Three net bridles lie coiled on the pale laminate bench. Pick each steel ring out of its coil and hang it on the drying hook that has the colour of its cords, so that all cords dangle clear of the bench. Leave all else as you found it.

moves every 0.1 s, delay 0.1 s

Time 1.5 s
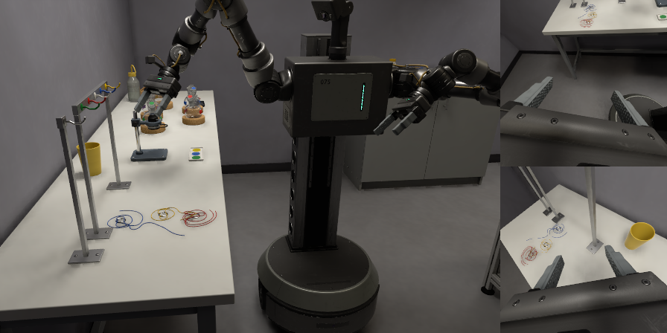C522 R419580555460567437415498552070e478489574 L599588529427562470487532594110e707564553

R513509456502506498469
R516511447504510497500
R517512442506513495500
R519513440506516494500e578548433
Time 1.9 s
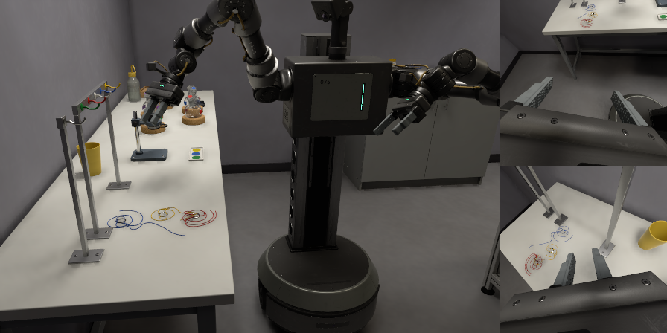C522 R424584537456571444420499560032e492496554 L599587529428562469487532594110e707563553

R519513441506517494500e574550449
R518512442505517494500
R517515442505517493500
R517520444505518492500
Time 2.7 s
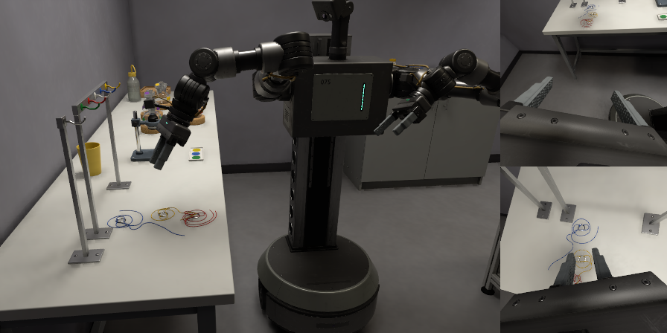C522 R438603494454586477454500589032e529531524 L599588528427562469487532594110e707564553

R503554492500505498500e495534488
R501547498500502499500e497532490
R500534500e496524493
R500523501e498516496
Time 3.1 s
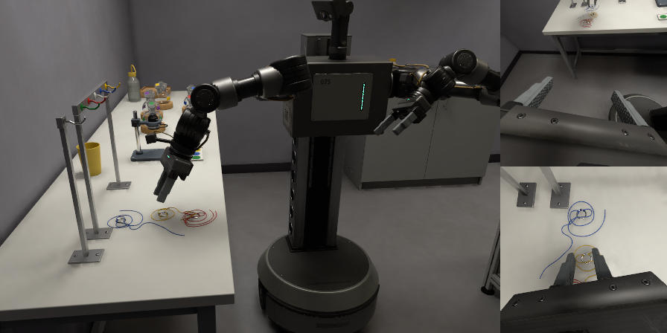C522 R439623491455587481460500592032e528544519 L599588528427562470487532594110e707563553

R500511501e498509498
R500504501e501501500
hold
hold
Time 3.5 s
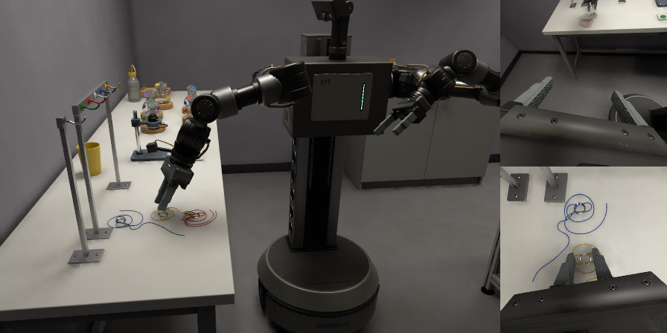C522 R439628491455587480460500592032e528549518 L599588529427562470487532594110e707564553

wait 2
R500501500
R500503500
R500505500
R500505499
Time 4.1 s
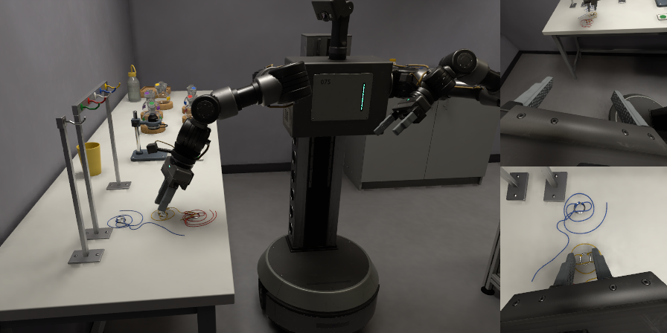C522 R439629491455587480460500592032e528549518 L599588529427562470487532594110e707564553

R500505500
R500505500
R500505500
R500505500
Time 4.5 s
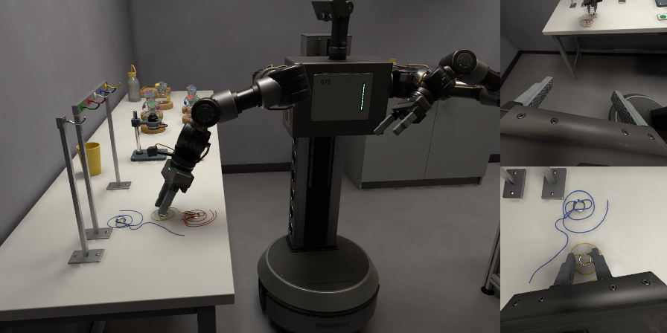C522 R439631491455587480460500592032e527550518 L599588529427562470487532594110e707564553

R500505500
R500504500
R501504500
R501503501
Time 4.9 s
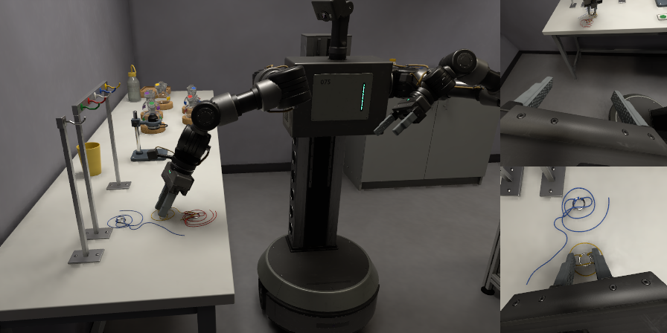C522 R439633491455587480460500592032e527552517 L599588528427562470487532594110e707564553

R500503501
R500503500
R500504500
R500505500
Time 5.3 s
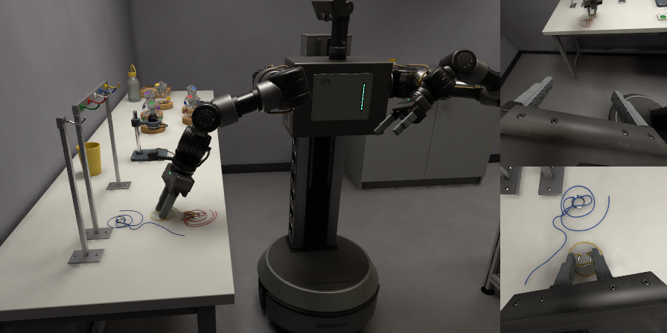C522 R439634491455587480460500592032e527553517 L599588529427562470487532594110e707564553

R500500500
hold
hold
hold
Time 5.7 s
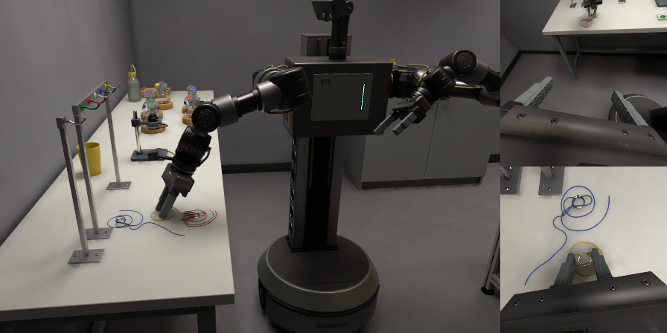C522 R439634491455587480460500592032e527553517 L599588528427562470487532594110e707564553

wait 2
R500502500
R500502500500500500491
hold
R500502500
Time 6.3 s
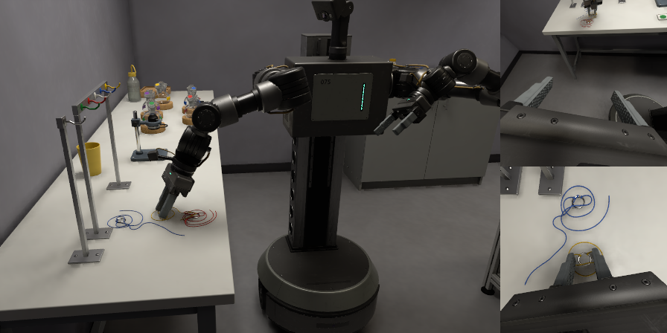C522 R439634491455587480460500592026e527553517 L599588529427562470487532594110e707564553

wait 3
R500501500 L500499500
R500498500e499497500 L500496500e500496500
R500493500e499492500 L500491500e500491500
R500486500e499486500 L499485500e500485500
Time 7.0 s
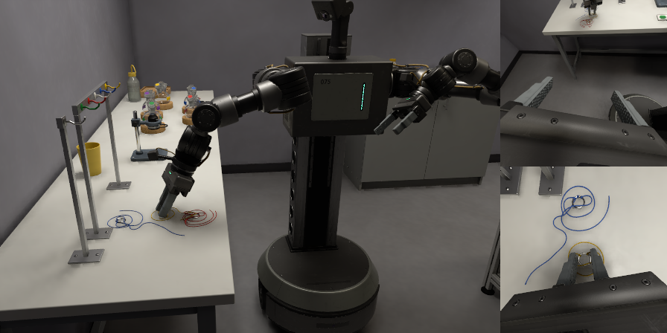C522 R439633491455587480460500592025e528552517 L599587529427562470487531594110e707563553

R500481500e500482500 L500481500e500482500
R500476501e500478500 L500477500e500478500
R500474500e500475500 L500474500e500475500
R500474500e500475500 L500474500e500474500
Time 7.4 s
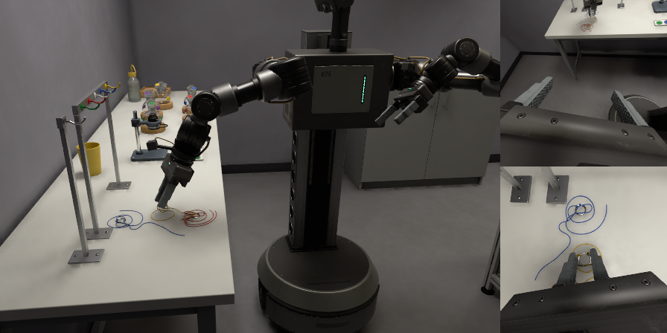C522 R439625491455587480460500592025e528545517 L599578528427562470487532594110e707556553

R500475500e500475500 L500475500e500475500
R500475501e500475500 L500475500e500476500
R500475500e500476500 L500476500e500476500
R500476500e500476500 L500476501e500477500
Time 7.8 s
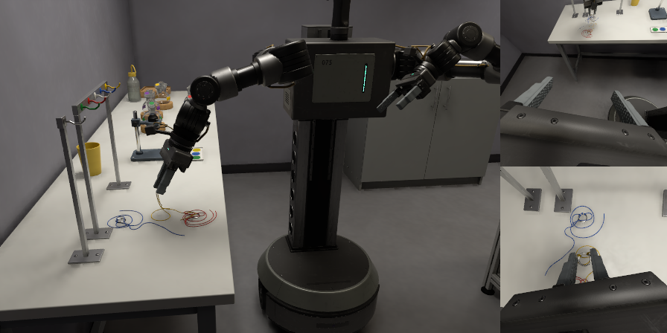C522 R439615491455587480460500592025e528535517 L599568528427562470487532594110e707546553

R500477500e500477500 L500477501e500477500
R499478500e499478500 L500478500e500478500
R500478500e500479500 L500479500e500478500
R500478500e500478500 L500478500e500478500
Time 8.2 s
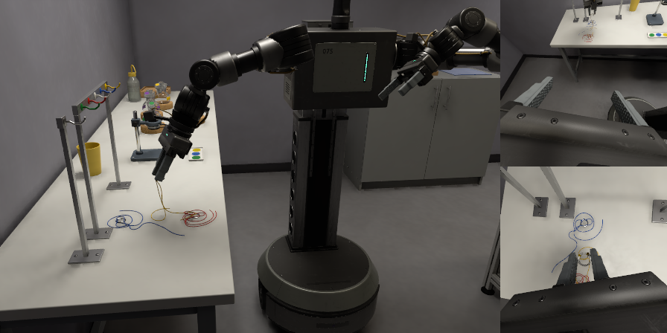C522 R439605491455587480460500592025e528526517 L599559528427562470487532594110e707536553

R500478500e500478500 L500478500e500478500
R500479500e500479500 L500478500e500479500
R500480501e500480500 L500480500e500480500
R500480500e500479500 L500479500e500480500
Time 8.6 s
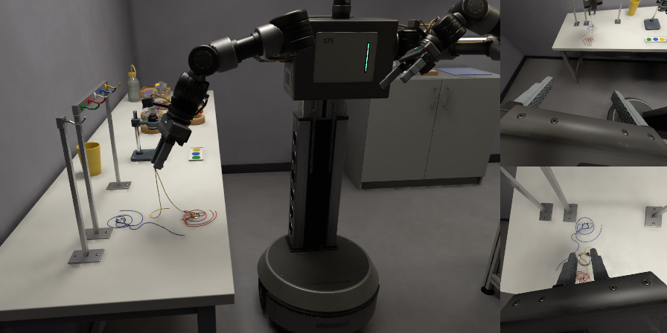C522 R439597491455587480460500592025e528517517 L599550528427562470487532594110e707528553

R500478500e500479500 L500479500e500479500
R500478500e500479500 L500479501e500479500
R500478500e500479500 L500479501e500479500
R500481500e500480500 L500480501e500480500
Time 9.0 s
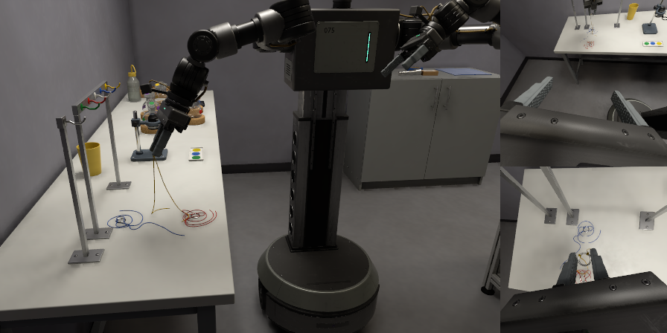C522 R439588491455587480460500592025e528509517 L599542529427562470487532594110e707519553

R500481500e500480500 L500480500e500480500
R500481500e500480500 L500480500e500480500
R500479501e500480500 L500480500e500480500
R500480501e500480500 L500480500e500480500
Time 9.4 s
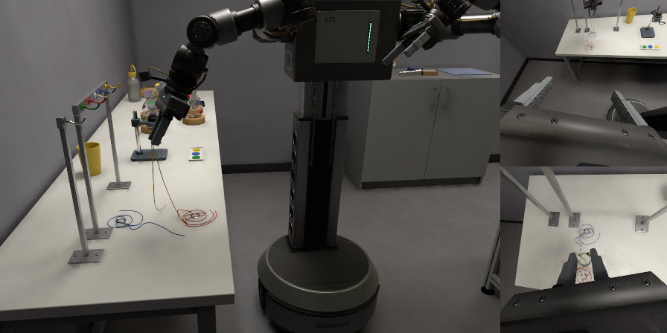C522 R439581491455587480460500592025e527501517 L599534529427562470487532594110e707511553

R500479500e500480500 L500480500e500480500
R500479500e500480500 L500479500e500480500
R500481500e500481500 L500481500e500481500
R500486500e500484499 L500485500e500485500
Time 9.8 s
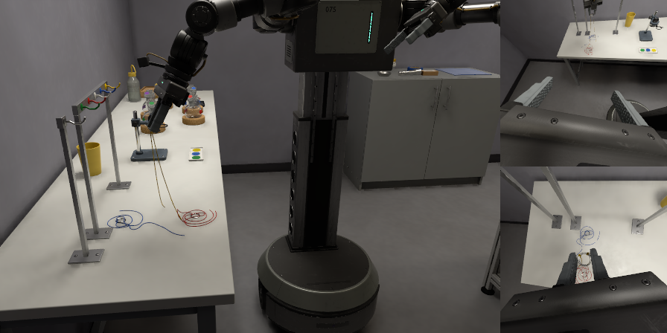C522 R439572491455587480460500592025e528493517 L599526528427562470487532594110e707503553

R500491500e499489499 L500491500e501489500
R500496500 L500496500
hold
hold
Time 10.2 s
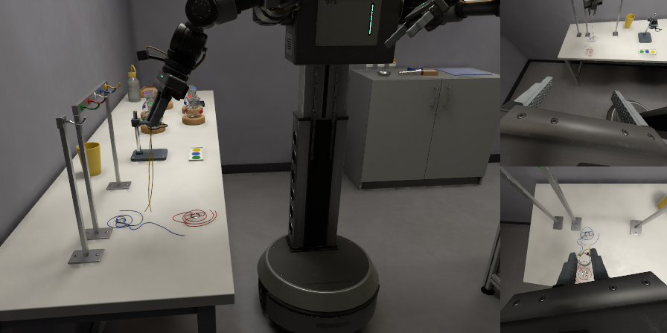C522 R439569491455587480460500592025e527488517 L599523529427562470487532594110e707499553

hold
hold
hold
hold
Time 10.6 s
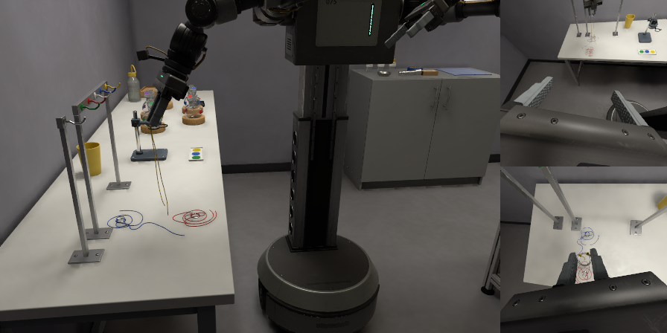C522 R439569491455587480460500592025e527488517 L599523528427562470487532594110e707499553

hold
hold
hold
hold
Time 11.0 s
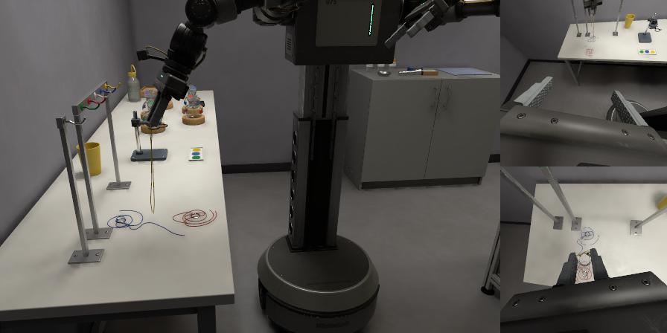C522 R439569491455587480460500592025e527488517 L599523528427562470487532594110e707498553

hold
hold
hold
R500493500
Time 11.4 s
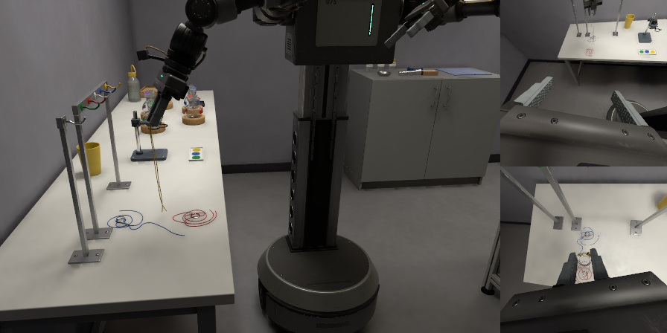C522 R439569491455587480460500592025e527488517 L599523528427562470487532594110e707498553

R500485501501499500500
R499473503504494501500
R498464506508486503500
R497466510514476505500
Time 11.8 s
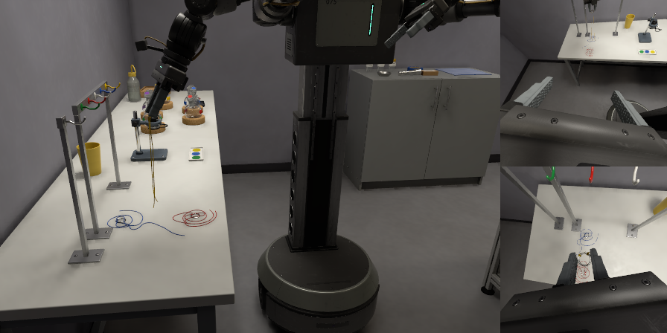C522 R439562491455587481455497589025e528485518 L599523528427562470487532594110e707498553

R495474514518468507500
R494484517521464507500
R493490518521463507500
R493494519521464507500e497502499
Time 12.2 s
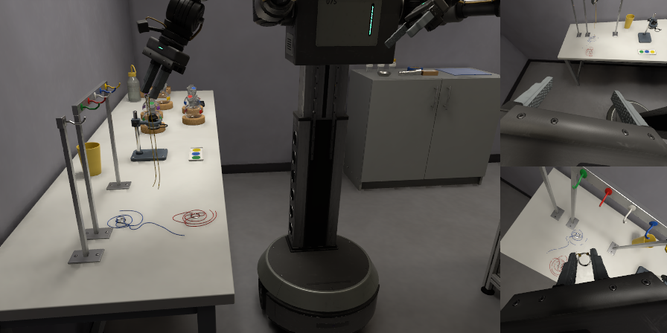C522 R437552497455588483424472558025e528481519 L599523529427562470487532594110e707498553

R494495520521463507500
R494495520522463507500
R495496521522463506500
R495497521521463505500
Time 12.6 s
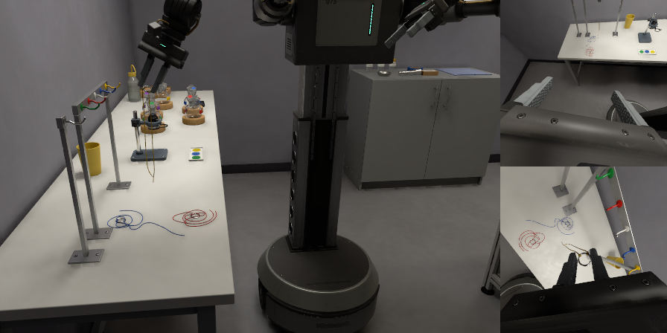C522 R435550505454588486411454503025e527482518 L599523529427562470487532594110e707498553

R494498521521463505500
R493498523521463505500
R493498523521463505500e492501499
R493497523522463505500
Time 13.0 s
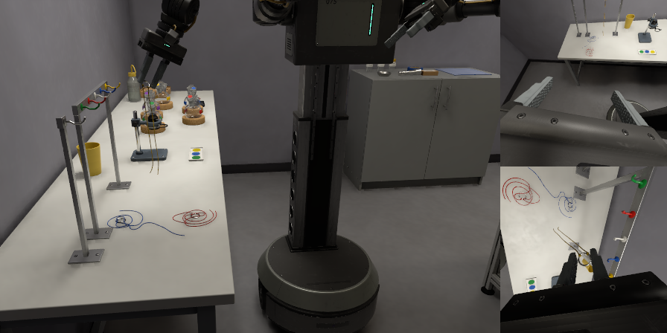C522 R432549514455588488427456447025e525485517 L599523528427562470487532594110e707498553

R494498523522463505500
R494498524522463504500
R493499525521463504500
R488498527521463504500
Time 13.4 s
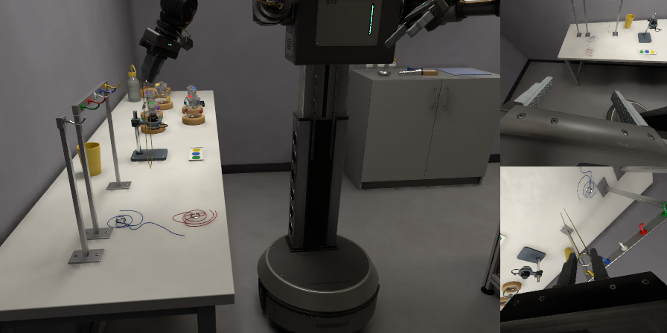C522 R430549523454588491468474409025e521486517 L599523528427562470487532594110e707498553

R482499528520465503500
R473501523516474502500
R468504516510484501500
R472504507
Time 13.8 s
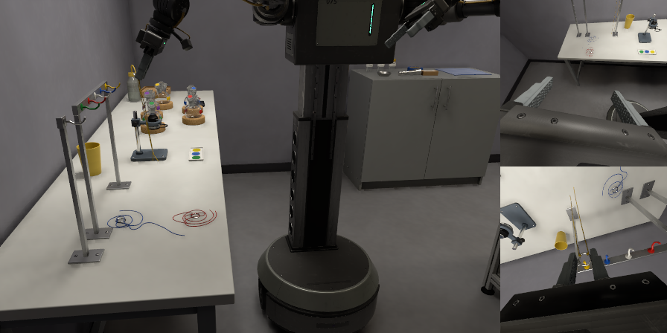C522 R421549533454588493510497401025e512487517 L599523529427562470487532594110e707498553

R482503502
R492501499
hold
hold
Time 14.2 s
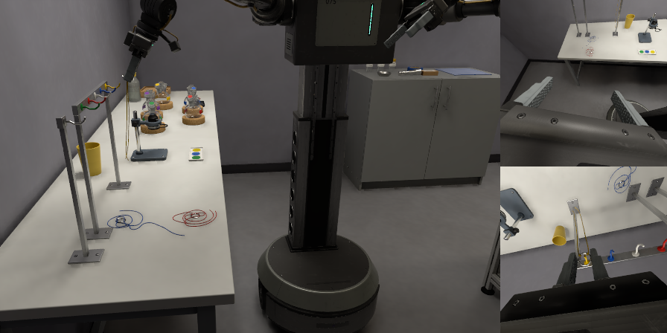C522 R415550533454589493513499401025e503488517 L599523528427562470487532594110e707498553

hold
R500500500500499500500
hold
R500500500
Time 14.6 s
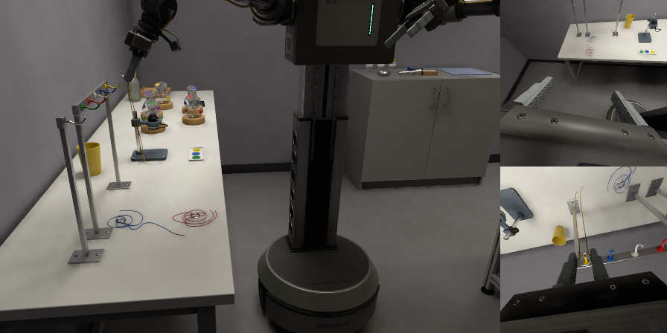C522 R415550533454588493514499401025e503488517 L599523528427562470487532594110e707498553

hold
hold
R500500501
hold
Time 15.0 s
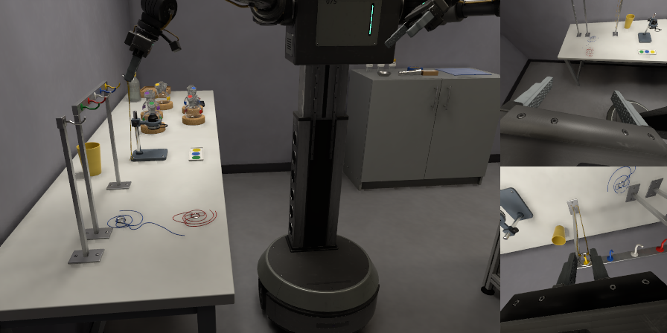C522 R415550533454588493514499401025e503488517 L599523528427562470487532594110e707498553

hold
hold
hold
hold
